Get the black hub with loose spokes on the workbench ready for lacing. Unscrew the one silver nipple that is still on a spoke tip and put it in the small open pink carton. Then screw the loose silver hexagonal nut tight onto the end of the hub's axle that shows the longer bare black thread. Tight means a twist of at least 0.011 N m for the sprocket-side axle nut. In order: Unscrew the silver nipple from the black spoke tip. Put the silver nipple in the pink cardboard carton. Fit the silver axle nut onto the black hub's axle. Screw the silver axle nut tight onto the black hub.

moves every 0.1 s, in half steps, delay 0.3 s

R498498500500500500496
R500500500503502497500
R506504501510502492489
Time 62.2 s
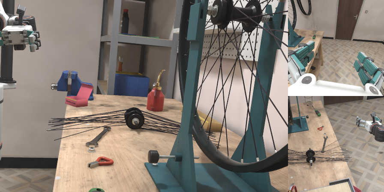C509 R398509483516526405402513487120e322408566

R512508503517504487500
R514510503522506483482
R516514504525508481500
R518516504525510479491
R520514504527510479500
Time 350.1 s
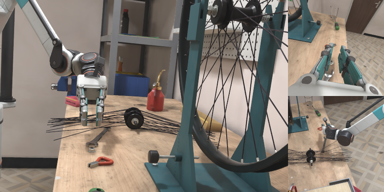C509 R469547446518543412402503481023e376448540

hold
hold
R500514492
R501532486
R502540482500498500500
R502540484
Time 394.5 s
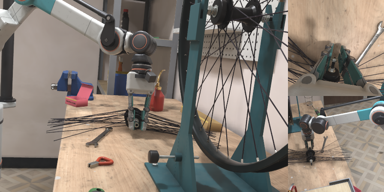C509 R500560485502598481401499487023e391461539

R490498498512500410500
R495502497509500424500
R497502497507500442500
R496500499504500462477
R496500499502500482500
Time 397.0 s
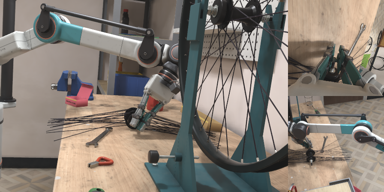C509 R501560485453585475414449489014e413491537

R498498500500500492500
R496498499504500474500
R492494498504500462500
R490492498506500456500
R494494499507500450500
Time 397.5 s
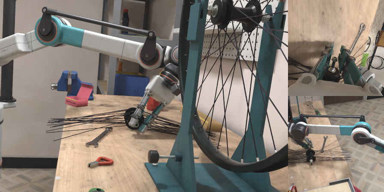C509 R501560485455586475413451489023e414494537

R494496499507500440500
R492496498509500432500
R490496500511500423500
R490498498513500407500
R490498498513500396500
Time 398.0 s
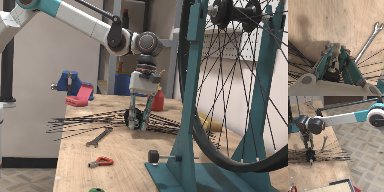C509 R500560485494598480401491487023e395464539

R490498498514500403500
R492500498511500414500
R495502497507500432500
R495502497507500450477
R497500497505500470500
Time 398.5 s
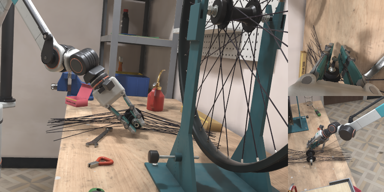C509 R498561485576564491435576492023e373447537

hold
hold
hold
R498496502500498510500
R498494502497498530500
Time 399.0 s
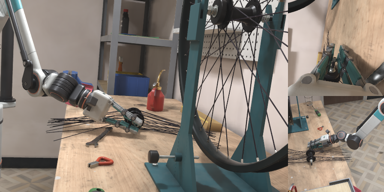C509 R497561485593537492463593495016e378454529

R500492502492500552500
R502492502490500570500
R503492503489500584500
R506492501487502595500
R506492501486502597500
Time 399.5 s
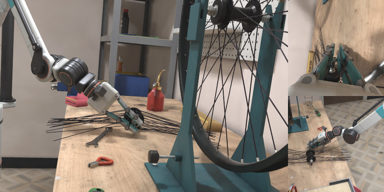C509 R498561485582557492443582492016e374449534

R506494501488502588500
R504494501489502577500
R502496500489502567500
R502498500491500559500
R502498500494500554500
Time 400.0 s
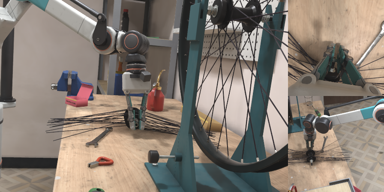C509 R499560485504598482401501487014e388457539

R502498500494502546500
R500500500496502534510
R498500502498500518509
R496498501499500506500
hold
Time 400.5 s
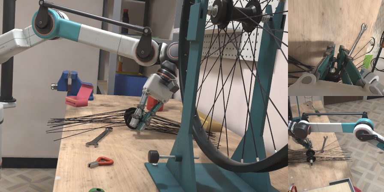C509 R501560485458587475412454489014e412488537

R498498500
hold
R498498500
hold
hold
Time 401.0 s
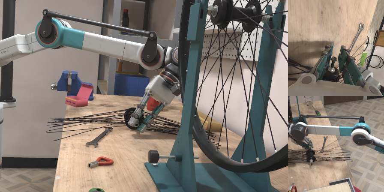C509 R501560485451583474416447490023e415496537

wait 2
R496496499502500482500
R494496499504500462500
R490492500506500454500
R492494498507500452500
R494496499509500443500
R494496499509500434500
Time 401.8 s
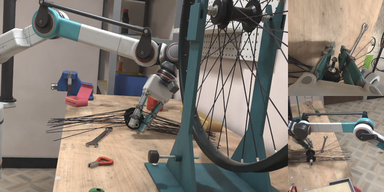C509 R501560485462589476409459489023e409483538

R490494498510500428500
R490498498512500412500
R490500498513500396500
R488498497512500400500
R490498498512500410500
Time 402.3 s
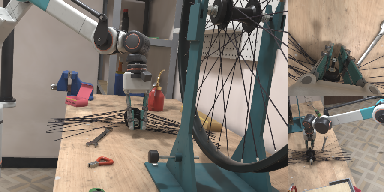C509 R499560485517597483402515488023e385455539

R495502497511500425500
R495502497506502444500
R496500499504500464477
R496498499502500484500
R498498500501500496500
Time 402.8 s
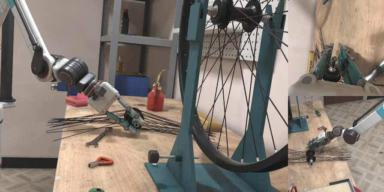C509 R498561485585551492448585494023e375450533

hold
R500496500500500508500
R500494500496500526500
R500494502494498544500
R502492502494500564500
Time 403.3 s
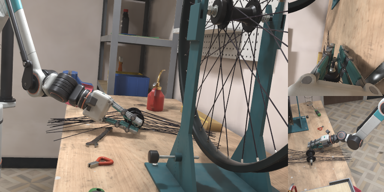C509 R497561485593537492463593496016e378454529

R502492502490500580500
R504492501487500593500
R506492501488502600500
R506494501488502590500
R504494501489502577500
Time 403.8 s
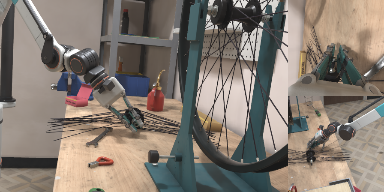C509 R498561485570570490429570491014e373447538

R502494500490502572500
R502496500492502564500
R502500500494500556500
R502500500493500548500
R500498500494502538500
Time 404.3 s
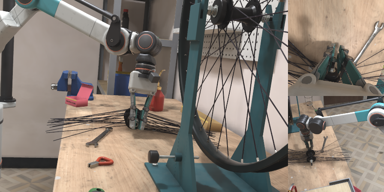C509 R500560485488597479402486488014e397466538

R498498502497502524510
R498500502500500510509
hold
hold
R496496499500500490500
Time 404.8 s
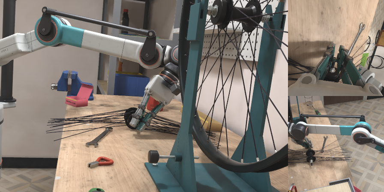C509 R501560485451584475415448490016e415495537

R496496499504500472500
R492494498505500460500
R492494498506500456500
R494494499508500448500
R494496499508500438500
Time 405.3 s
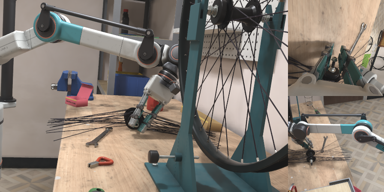C509 R501560486455586475413452489023e411487537

R490494498509500432500
R490496498511500423500
R490500498513500405500
R490500498513500396500
R490498498511500404500
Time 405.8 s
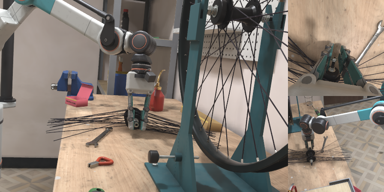C509 R499560485508598482401506488023e389458539

R492500498511500416500
R495502497509500434500
R495500497505502452477
R496500499502500472500
R498498500502500490500
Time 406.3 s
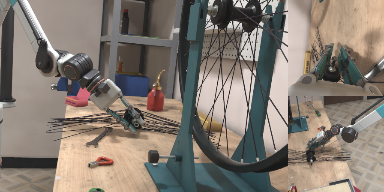C509 R498561486582557491442581493023e374449535

hold
hold
R500496500499498514500
R500494500497498532500
R500494502494500554500
